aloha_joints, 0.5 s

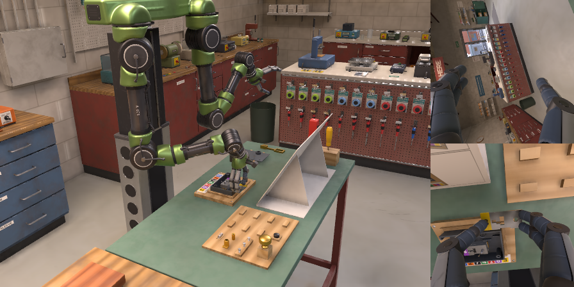R joints -39 -7 107 30 -74 128, 341 57 956, 1 -2 -100, -1 -100 2, 54, tips 0 -35 145, 12 36 147, -12 36 147. L joints 75 -1 142 0 -108 -23, 233 659 1267, 48 82 -32, -35 -15 -92, 120, tips 0 69 145, 12 -68 147, -12 -68 147. Torso joints 796. Base. Camera 1015 -1283 1760, -47 80 -38, 87 50 -3
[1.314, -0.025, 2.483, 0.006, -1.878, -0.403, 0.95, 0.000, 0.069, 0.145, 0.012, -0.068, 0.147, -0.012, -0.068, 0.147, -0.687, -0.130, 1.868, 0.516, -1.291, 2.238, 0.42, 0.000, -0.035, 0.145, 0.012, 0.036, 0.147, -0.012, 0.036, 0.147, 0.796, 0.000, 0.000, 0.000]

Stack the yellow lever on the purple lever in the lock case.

[1.314, -0.024, 2.483, 0.006, -1.879, -0.404, 0.95, 0.000, 0.069, 0.145, 0.012, -0.068, 0.147, -0.012, -0.068, 0.147, -1.075, -0.124, 1.863, 0.344, -1.131, 2.593, 0.31, 0.000, -0.018, 0.142, 0.012, 0.023, 0.145, -0.012, 0.023, 0.145, 0.796, 0.000, 0.000, 0.000]
